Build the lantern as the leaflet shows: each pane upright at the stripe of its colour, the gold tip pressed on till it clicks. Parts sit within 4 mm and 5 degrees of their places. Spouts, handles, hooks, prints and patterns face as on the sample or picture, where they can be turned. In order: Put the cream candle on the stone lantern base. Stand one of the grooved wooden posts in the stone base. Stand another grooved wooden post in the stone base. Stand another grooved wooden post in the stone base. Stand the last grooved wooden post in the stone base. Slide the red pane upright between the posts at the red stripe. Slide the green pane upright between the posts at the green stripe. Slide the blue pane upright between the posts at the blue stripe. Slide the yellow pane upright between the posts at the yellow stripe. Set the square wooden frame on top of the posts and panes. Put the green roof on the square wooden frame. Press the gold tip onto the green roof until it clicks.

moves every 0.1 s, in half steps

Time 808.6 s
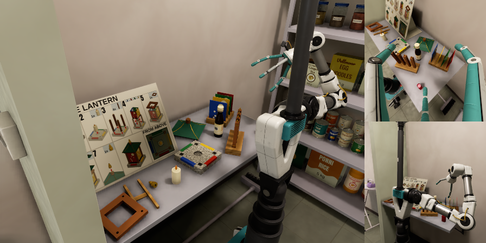C531 R607616571424565501532536587175t500404700i583548700m417548700e707645564

R500498496
R500494496
R500486496e494504503
R501476494e490494505
R501462494e490484505
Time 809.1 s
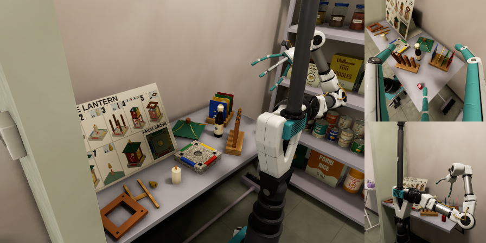C531 R608614571424565501532536587175t500404700i583548700m417548700e707643565

R501454494e492472503
R500442496e494460503
R500434496e494450505
R500428496e494444505
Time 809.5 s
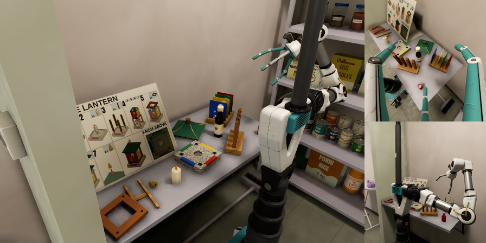C531 R608605570424565501532536587175t500404700i583548700m417548700e705635566

R498432496e496448502
R498436498e496452500
R498442498e496456498
R500442498e496458498
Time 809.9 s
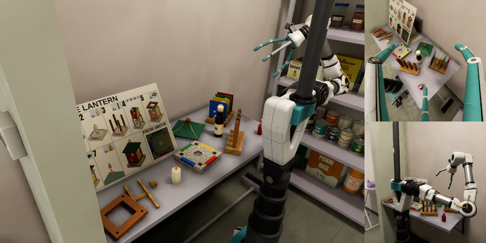C531 R608594570424565501532536587175t500404700i583548700m417548700e705624567

R500440496e496456500
R500442496e494458501
R498444496e494460501
R498444496e494460501
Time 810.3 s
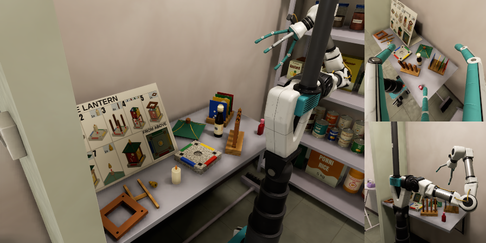C531 R608586570424565501532536587175t500404700i583548700m417548700e705615567

R498440496e494456503
R500444496e492460503
R498446498e492462503
R500448498e490466503
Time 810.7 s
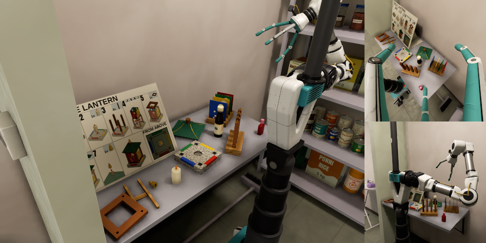C531 R608575571424565501532536587175t500404700i583548700m417548700e704606568

R498446498e490464503
R500442496e490462505
R500444496e490462505
R500450496e488468505
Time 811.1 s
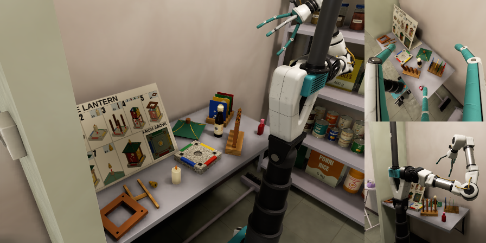C531 R608566571424565501532536587175t500404700i583548700m417548700e703597568

R500450496e488470505
R498452496e484472505
R498458496e480480506
R498470496e482494506
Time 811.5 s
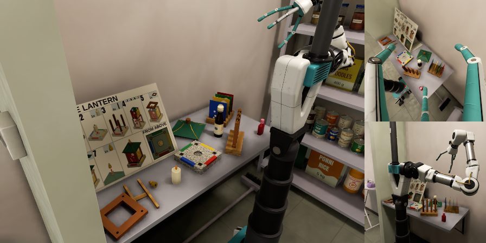C531 R607558571424565501532536587175t500404700i583548700m417548700e701590569

Re482504506
hold
hold
R499494494
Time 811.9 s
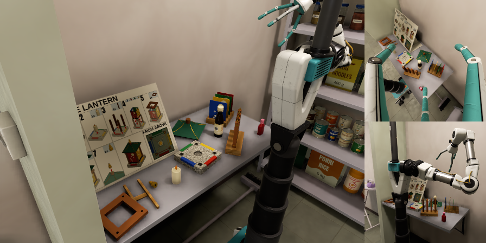C531 R607557571424565501532536587175t500404700i583548700m417548700e699589570

hold
hold
R500496496
B495498500
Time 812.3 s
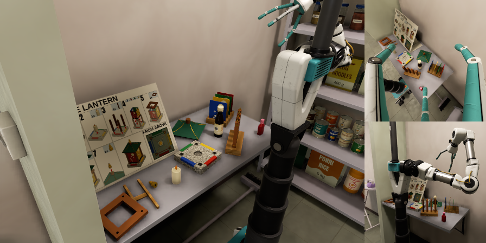C531 R607557571424565501532536587175t500404700i583548700m417548700e699589570

B486494500
B474489500
B462485500
B452481500
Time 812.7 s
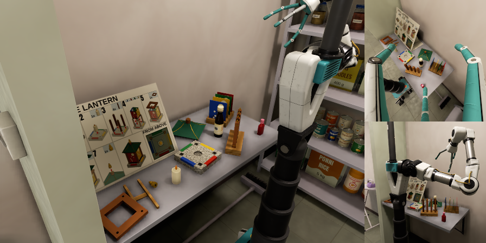C531 R616556566424565501533536587175t500404700i583548700m417548700e708590566

B445477500
B440475500
B437475500
B438476500
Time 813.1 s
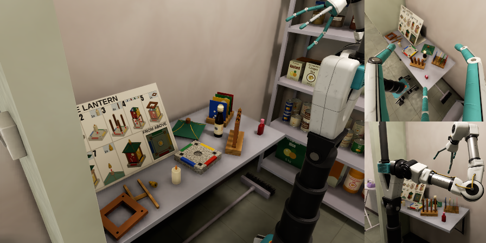C531 R640557556424565501532536587175t500404700i583548700m417548700e731590554

B441477500
B447479500
B454482500
B464485500
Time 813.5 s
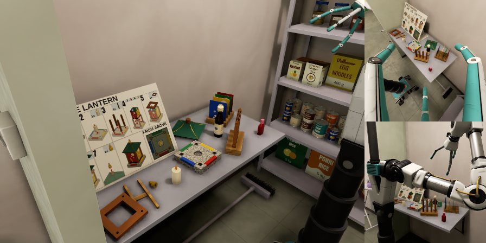C531 R660556545424565501532536587175t500404700i583548700m417548700e753589544

B475490500
B488495500
hold
hold
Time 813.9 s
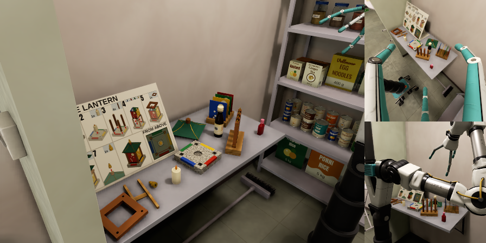C531 R669556541424565501532536588175t500404700i583548700m417548700e760588541

hold
hold
hold
hold
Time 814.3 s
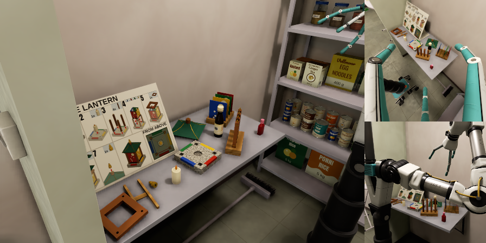C531 R668556541424565501532536588175t500404700i583548700m417548700e760589541

hold
hold
hold
hold
R498498496
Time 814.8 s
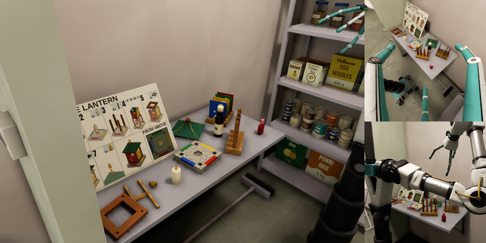C531 R668556541424565501532536587175t500404700i583548700m417548700e760589541

R494496499500502500500
R484494503498506502500
R473490511496508502500e513492493
R461490518496512504500e517484490
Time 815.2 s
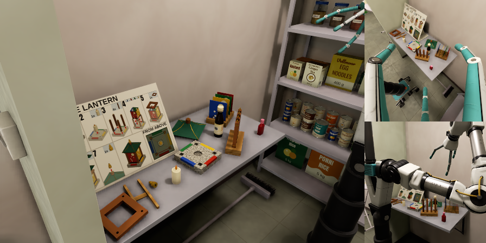C531 R665556543424564503535538586175t500404700i583548700m417548700e760588541

R450488527496516504500e525472488
R439490534497520506500e521470490
R427492541497520508500e521462490
R418496546497522510500e519454490
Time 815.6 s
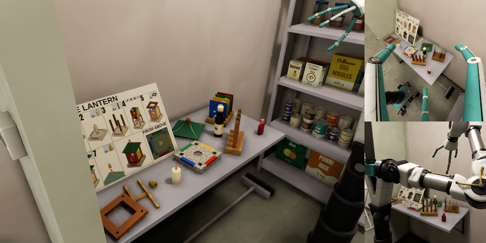C531 R654555550422562510543541581175t500404700i583548700m417548700e765579539

R410500550499522512500e517446490
R400506553501522512500e512436495
R392514552501520514500e506434499
R386522551503518514500e496428504
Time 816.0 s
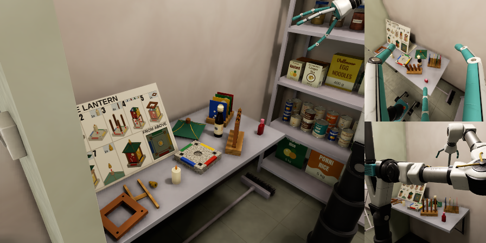C531 R639556559420558518549544575175t500404700i583548700m417548700e767565538

R382532545503514516500e485428509
R377544533505508516500e473424515
R373556520506502518500e458430522
R372568504504498518500
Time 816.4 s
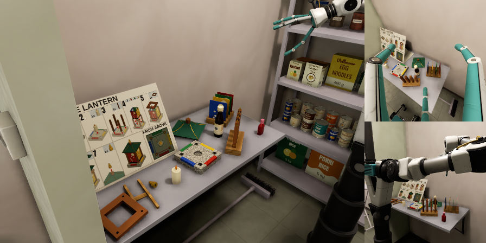C531 R615564567417550524549547573175t500404700i583548700m417548700e763548540

R374578485502492518500
R378586463498486520500
R384592442496480520500
R392594421494474521500
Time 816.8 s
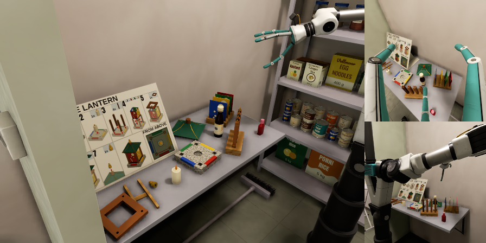C531 R594578561410540516537553576175t500404700i583548700m417548700e748535546

R403586404494468523500
R413572387496462524500
R424554376498458526500e401512541
R435540363499454528500e403514537
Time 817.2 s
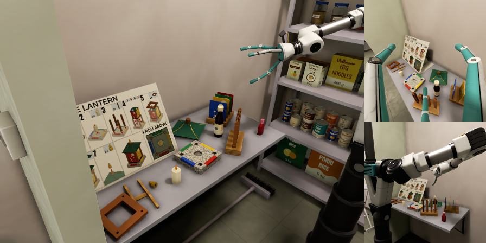C531 R579589543404527495512558581175t500404700i583548700m417548700e731533554

R449532356499452528500e407516533
R463528355496452526500e408512526
R477522361494454523500e418518522
R490518372492456519500e427520517
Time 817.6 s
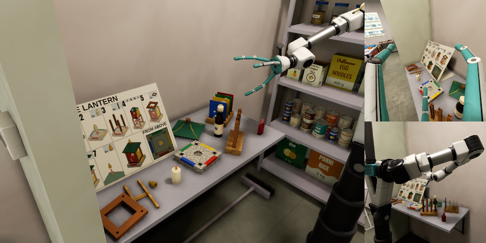C531 R573593517406512467480559578175t500404700i583548700m417548700e715536559

R500514388492460517500e439524514
R507512405491466515500e449522511
R509508423493472511500e461520508
R509506443495480509500e470514505
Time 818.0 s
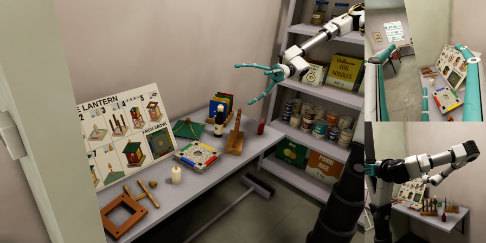C531 R574595500414502449461561569175t500404700i583548700m417548700e705541562

R507502463496488504500e484508501
R504500480498494502500e494504501
hold
hold
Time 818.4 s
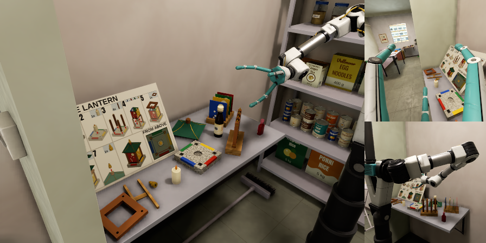C531 R575595497416500446457561567175t500404700i583548700m417548700e703542562

hold
hold
hold
R499498494
R499498492
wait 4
R500498500
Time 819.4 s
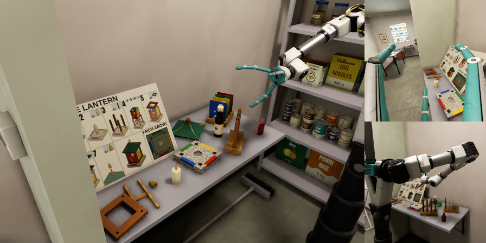C531 R575595497416501446457561567175t500404700i583548700m417548700e703542562

R503498508502504500500
R508498523506508499500e526490496
R514500539508514501500e536484495
R521500556512518501500e545478490
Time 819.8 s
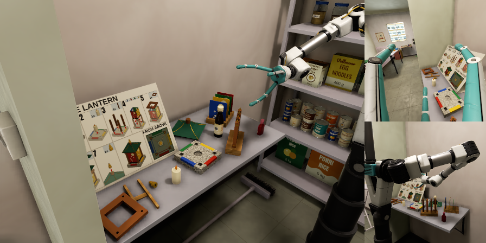C531 R576595501414502449460559570175t500404700i583548700m417548700e706541562

R527500572514524501500e563476488
R536498585518528498500e579476483
R545496594520532498500e588478478
R553496602520536500500e600482475
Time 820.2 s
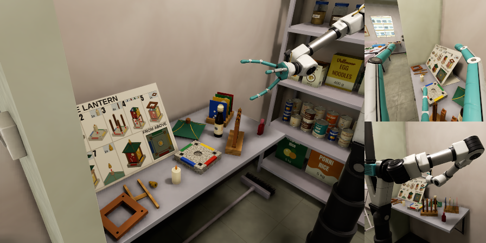C531 R581595516407506463472552581175t500404700i583548700m417548700e717537559

R562496605520538500500e604490468
R570498604518540498500e609498464
R573496600516540499500e613508460
R577500591514540499500e613522458
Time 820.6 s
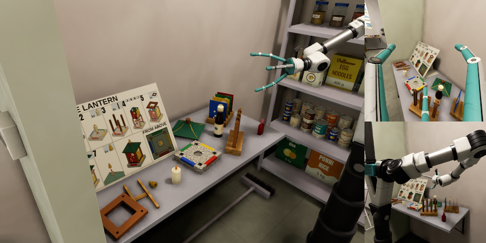C531 R593595536401510487492543590175t500404700i583548700m417548700e736536553

R576504579510540499500e610538456
R572510564506536499500e604548456
R564512544502532500500e596564455
R555516525500526500500e585574458
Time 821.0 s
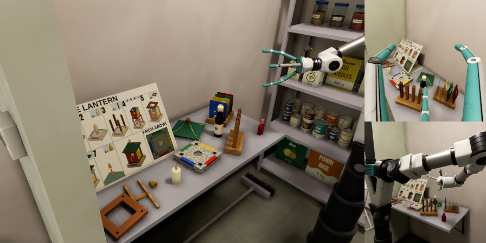C531 R606597551401510509512538592175t500404700i583548700m417548700e753544546

R541520506496522500500e577588461
R525522490494516501500e559590468
R510522473492510501500e544594472
R496518460492504503500e526590482
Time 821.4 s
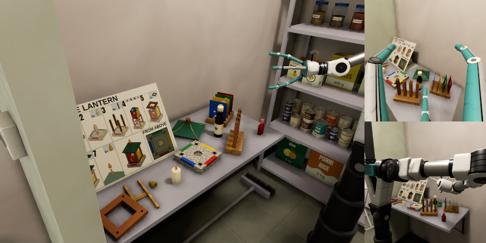C531 R612601552402510519522541588175t500404700i583548700m417548700e765560540

R483514447492498503500e515588485
R474508440492494505500e503582492
R470506434492492505500e496574496
R468500433492490505500e490560501
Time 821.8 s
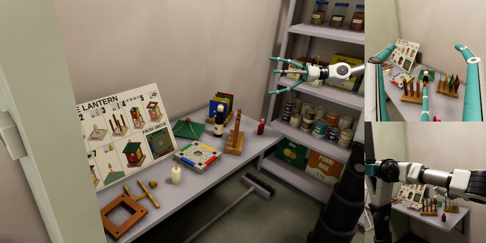C531 R610603543402509516519546587175t500404700i583548700m417548700e767576538

R468496435494488503500e486552501
R468494439496488502500e486544503
R471494446496490502500e486540503
R476492456498492504500e488530503
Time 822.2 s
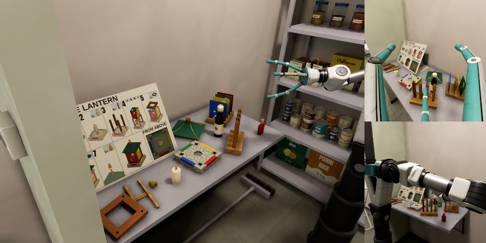C531 R606603534401508510513549586175t500404700i583548700m417548700e764585538

R483492467498494502500
R488494479
hold
hold
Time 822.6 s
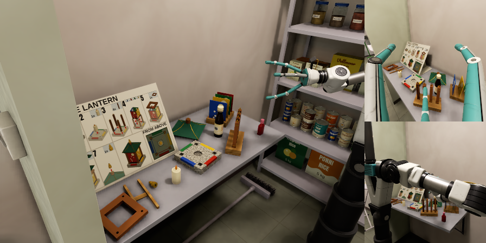C531 R604602530400507507509550586175t500404700i583548700m417548700e763588539

hold
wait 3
R492496497498500502500
R486498501496502502500
R480500506492504503500
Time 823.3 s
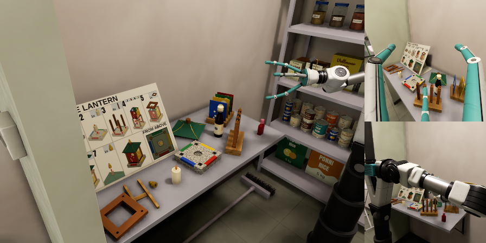C531 R603602530400506507509551585175t500404700i583548700m417548700e762589539

R473502509490506503500
R465506513486506505500e476540504
R457508516482506506500e468548507
R449512517478506506500e459556508
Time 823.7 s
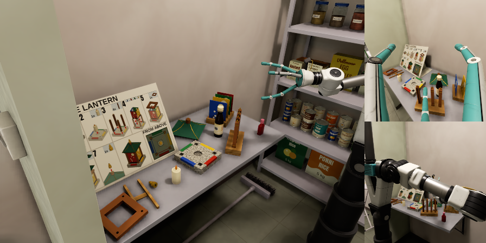C531 R599604534401504510510558581175t500404700i583548700m417548700e758596540

R439518512476504506500e449564509
R426522507474504506500e435570510
R413526498474502504500e421570513
R400530485474498502500
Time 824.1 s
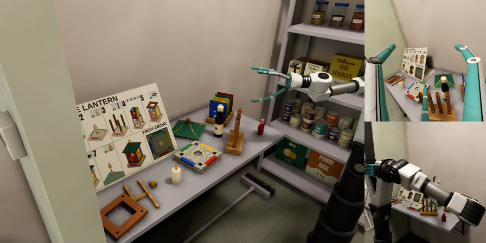C531 R587608536401502511509570571175t500404700i583548700m417548700e746608542

R389534470474494498500
R377538453474492496500
R367538432475488492500e365546518
R359540408481484490500
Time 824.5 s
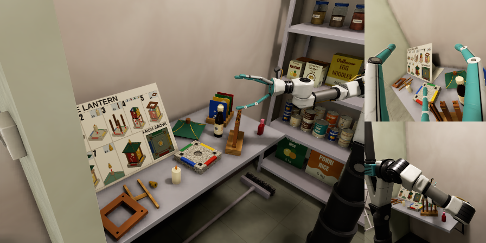C531 R567615529400504506507580559175t500404700i583548700m417548700e725618546

R355542389485478485500
R355544369492476483500e333500515
R362546354498472478500e326482512
R371548341506472475500e324466506
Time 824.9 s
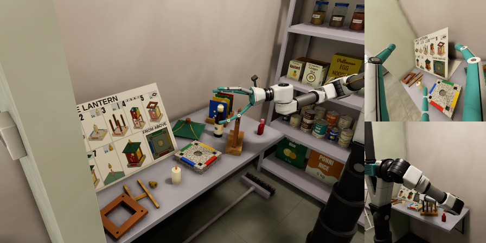C531 R541623508401513492507584555175t500404700i583548700m417548700e695621548

R385552338512470473500e325446500
R397558339520470472500e327430492
R412562345528470471500e334416483
R427568358534472473500e341406472
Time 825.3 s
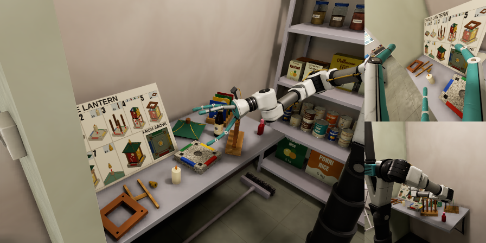C531 R522634479407530477509577564175t500404700i583548700m417548700e664611546

R441570377540476472500e352398463
R453572400544478474500e365394456
R461570423546482476500e377392449
R467566449548484480500
